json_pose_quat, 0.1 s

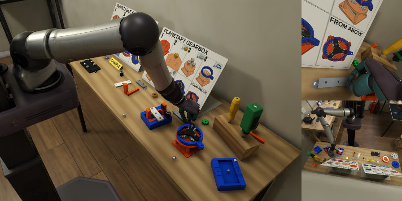R 555 -202 24, 0 0 -100, 87 -50 0, 0, tips 15 36 124, 16 57 125, 7 44 68, -10 41 61, -22 40 55. Base. Camera -17 -722 762, 44 62 -64, 82 -58 0
{"arm": {"position": [0.555, -0.202, 0.024], "rotation": [0.002, -0.865, -0.501, 0.001], "gripper": 0.000, "thumb": [0.015, 0.036, 0.124], "index": [0.016, 0.057, 0.125], "middle": [0.007, 0.044, 0.068], "ring": [-0.010, 0.041, 0.061], "little": [-0.022, 0.040, 0.055]}, "base": [0.000, 0.000, 0.000]}

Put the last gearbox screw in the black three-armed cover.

{"arm": {"position": [0.555, -0.202, 0.023], "thumb": [0.015, 0.039, 0.123], "index": [0.017, 0.054, 0.124], "ring": [-0.010, 0.040, 0.061], "little": [-0.021, 0.040, 0.055]}}
